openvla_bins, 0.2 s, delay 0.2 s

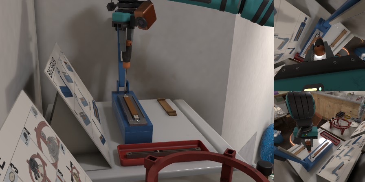R -38 -156 1055, -3 94 34, 53 -27 81, 31. Camera 429, 2 -95 -31

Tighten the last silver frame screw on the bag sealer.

128 128 128 129 127 128 50
